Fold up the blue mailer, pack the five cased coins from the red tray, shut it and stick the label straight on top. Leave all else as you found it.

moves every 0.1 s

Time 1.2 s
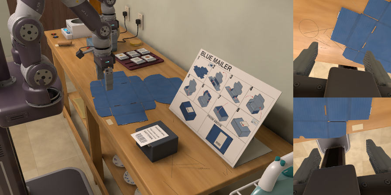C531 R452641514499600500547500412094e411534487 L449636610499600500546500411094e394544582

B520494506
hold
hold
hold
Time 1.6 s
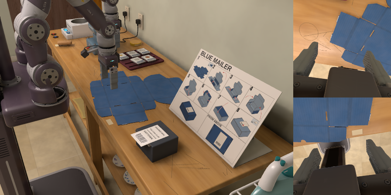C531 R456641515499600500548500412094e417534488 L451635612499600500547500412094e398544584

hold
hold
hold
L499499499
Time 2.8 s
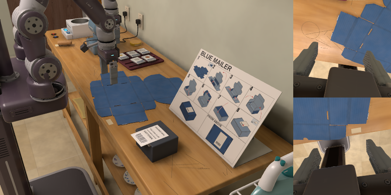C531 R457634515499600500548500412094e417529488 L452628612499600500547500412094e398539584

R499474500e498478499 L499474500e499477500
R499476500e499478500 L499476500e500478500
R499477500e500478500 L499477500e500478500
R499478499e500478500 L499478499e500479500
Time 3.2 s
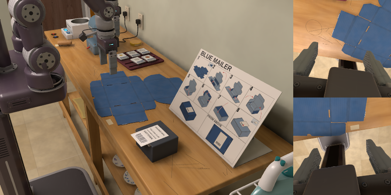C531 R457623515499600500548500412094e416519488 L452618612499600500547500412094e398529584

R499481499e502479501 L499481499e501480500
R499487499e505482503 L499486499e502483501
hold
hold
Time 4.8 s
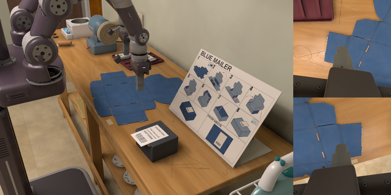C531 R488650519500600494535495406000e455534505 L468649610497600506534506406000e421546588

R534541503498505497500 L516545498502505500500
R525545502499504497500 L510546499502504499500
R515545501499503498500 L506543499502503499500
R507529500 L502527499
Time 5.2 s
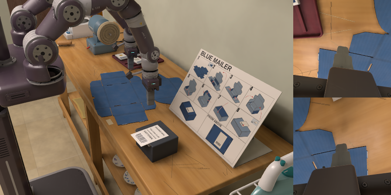C531 R500669520501600492529492405000e467552509 L474669610497600508529509405000e430561589

R502510500 L500509499
hold
hold
hold
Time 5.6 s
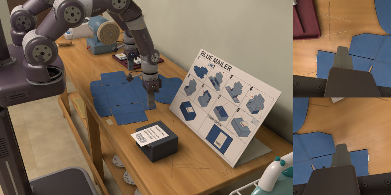C531 R500672520502600491528491405000e468554510 L474671609497600509528509404000e430563589

hold
hold
R499498500
hold
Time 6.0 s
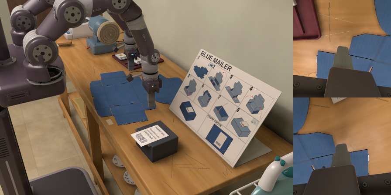C531 R500672520502600492529491405000e468554510 L474671610497600509528509404000e430563589

hold
hold
R501507500 L500510500
R501515500 L501520501
R500515499 L501519501
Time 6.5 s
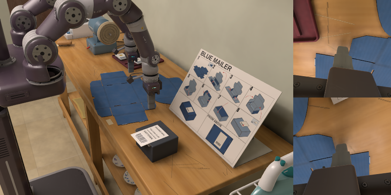C531 R501674520502600492529491405000e469557510 L474674610497600509528509404000e431567589

R500510500 L500512500
R499508500 L499508499
R499507500 L498506499
R499504499 L499505500
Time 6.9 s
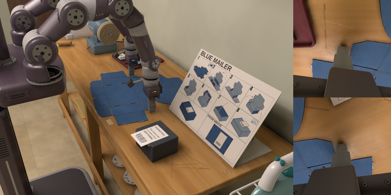C531 R501678520503600492529491405000e470560511 L475679610498600509528509404000e432570589

hold
hold
R498502500 L499503499
R498500501 L499501498
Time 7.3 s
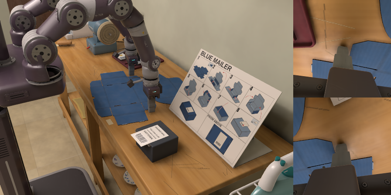C531 R501678520502600492529491405000e470560511 L475679610497600509528509404000e432570589

R497500505 L500501494
R496500508 L501501491
R497500506 L501501492
hold
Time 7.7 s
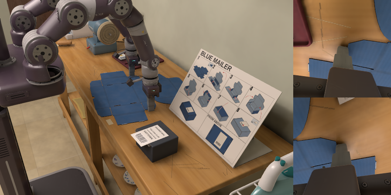C531 R500678522502600491529491405000e470560512 L475679608497600509528510404000e433570588

R499498501 L500499496
R499497501 L500498497
R499496501 L500496497
R498495502 L499495497
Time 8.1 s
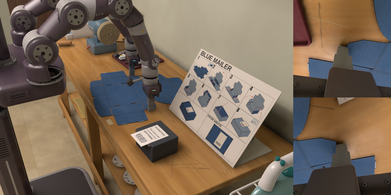C531 R501678522503600491529490405000e469560512 L475679608497600509528510405000e432570588

R498496502
L500498497
hold
hold
hold
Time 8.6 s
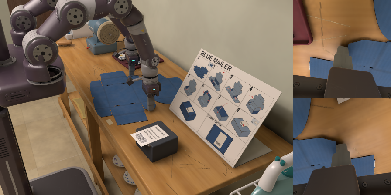C531 R500677522503600491529490405000e469559512 L475678608497599510528510405000e432569588

R499493503504500501500 L500494497496500498500
R498488504508500502500 L501489496492500497500
R497484506512500503500 L501484493488500496500
R497483507515500504500 L501483492485500496500
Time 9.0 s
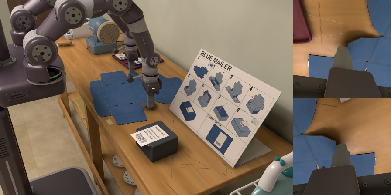C531 R500673523500600500529500404000e469555508 L475674607500600500528500404000e431566590

R498485508515500504500 L502486491485500496500
R498490507513500504500 L502490492487500496500
R497492507511500504500 L502492492489500496500
R497494506510500504500 L502494493489500497500
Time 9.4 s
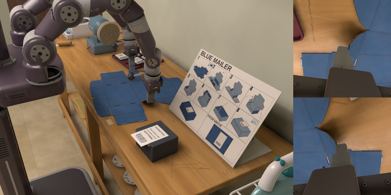C531 R499668526494598520528520406000e469553502 L476669604506598481528480406000e428564595

R499500501511500503500 L499501499489500497500
R501507494511501503500 L497507506489500496500
R502512490509501502500 L496512510491500497500
R502515488506500502500 L495515511494500498500
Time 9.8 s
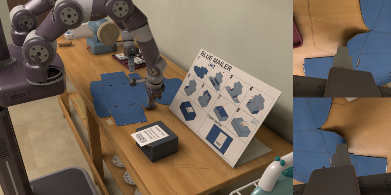C531 R500672524490593535526536411000e472557496 L476673606510593465526464411000e427569601

R502516488 L495516511
R501514491 L497514508
R498509500 L499508499
R496502509 L501502491
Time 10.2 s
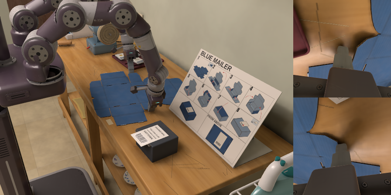C531 R500677522489593536526538411000e475563494 L475678607511593464526463411000e427575604

R496497510501500500500 L502497490499500499500
R497493508502500500500 L501493492
R496486510502500500500 L502486489498500500500
R494479515502500500500 L504480484498500500500
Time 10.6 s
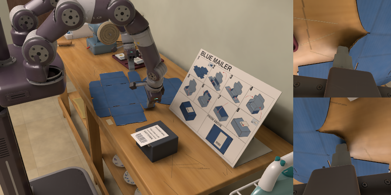C531 R499673527489592538526540412000e473561496 L477674603511592462526461412000e427572602

R493479519501500500500 L505479480
R493483522499500500500 L505482478501500500500
R493489523498500500500 L506488477502500500500
R493494522498500499500 L506494477502500500500
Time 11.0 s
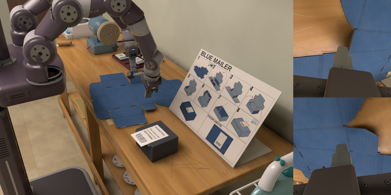C531 R496667536489592536526538411000e469555502 L479668594511593464526462411000e428565596

R493499522498500499500 L506500477502500501500
R493504521498500499500 L506504478502500501500
R493509519 L505509480
R494512517498500499500 L504513483502500501500
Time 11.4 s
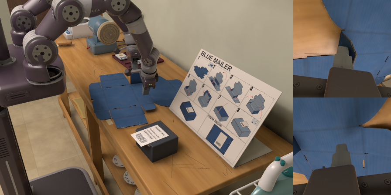C531 R493670545490594534527535410000e468556509 L482671585510594467527465410000e431565589

R496513513496500499500 L503515487504500501500
R497514509494500498500 L502515490506500501500
R497512505491500497500 L500513494509500503500
R498509502489500496500 L499510497511500503500
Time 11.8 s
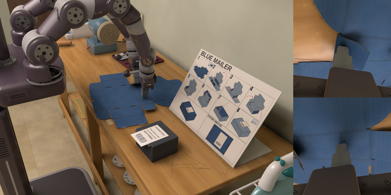C531 R492676548493597523528524407000e467560516 L483677582506597477528476407000e433569584

R499505501493500497500 L499505499508500502500
hold
hold
hold
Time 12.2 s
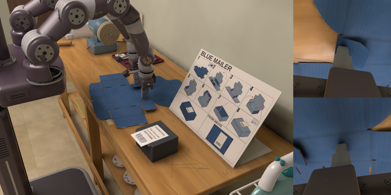C531 R493677548495598519528520406000e466560518 L483678581505598482528481406000e434569581

hold
hold
L499499500
R499499499
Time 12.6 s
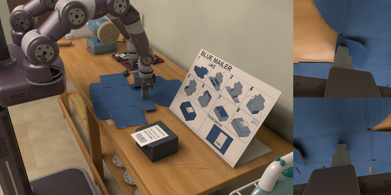C531 R493677548495598519528520406000e466560518 L483677581505598482528481406000e434569581

hold
hold
hold
R503488488496500499500 L499501500
R507478475492499498500 L499502500
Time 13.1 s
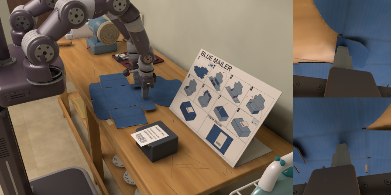C531 R494673545496599515528516405000e466558518 L483678581505598481528481406000e434569581

R510482465491499497500
R512493460491499497500
R513499457490499497500
R513500457490499497500
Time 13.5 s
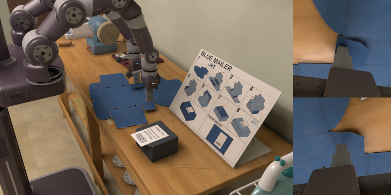C531 R498671530499600504530504405000e468554512 L483678581505598482528481406000e434570582

R513499456490499497500
R513499459491500497500
R508499474494500498500
hold
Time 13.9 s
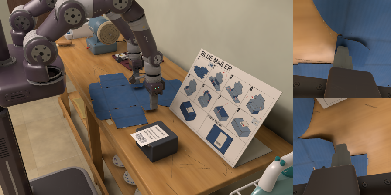C531 R503671515502600493531493405000e470553506 L483678581505598482528481406000e434570582

R499499498
hold
R499501500
R499510500
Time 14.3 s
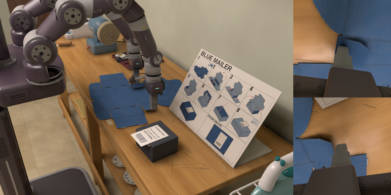C531 R503672514503600492531492405000e470554506 L483678581505598482528481406000e434570582

R499519500
R499518501
R498511502
R497504503
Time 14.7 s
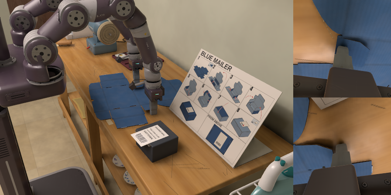C531 R503678515502600492531492405000e472559507 L483678581505598482528481406000e434570582

R498500505
R498499506
R497499506
R498499504
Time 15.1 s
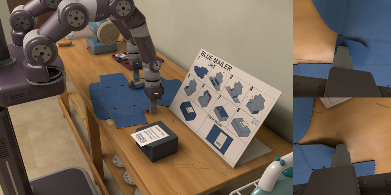C531 R503678517503600492531492405000e472560508 L483678581505598482528481406000e434570582

hold
R499498501 L499500499
R499496501
R499495501
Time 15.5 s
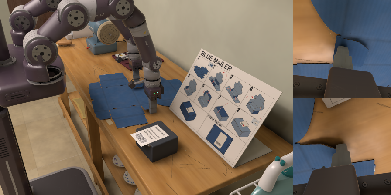C531 R503678517503600492531492405000e471559509 L483678581505598482528481406000e434570581

R499495501
hold
hold
hold
R499502498
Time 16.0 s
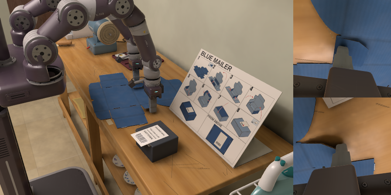C531 R503677517503600492531492405000e471558509 L483678581505598482528481406000e434570581

R499504497
R499503500
R498500504
hold
